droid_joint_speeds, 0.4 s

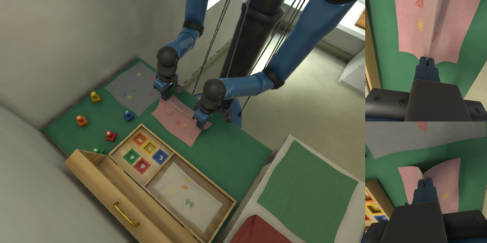R joints -18 -6 119 -2 -108 110, 392 -122 80, 10 -1 -100, -99 5 -10, 3. L joints -23 -3 116 -2 -108 -70, 401 85 80, 10 -1 -100, -99 5 -10, 3. Torso joints 674. Base. Camera 757 223 804, -39 -25 -89, -63 78 6

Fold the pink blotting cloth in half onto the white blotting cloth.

[-0.39, 0.08, 0.28, -0.29, 0.05, 0.24, 0.96, 0.25, -0.14, 0.50, -0.10, 0.13, -0.28, 0.96, 0.000, 0.000, 0.000, 0.000]
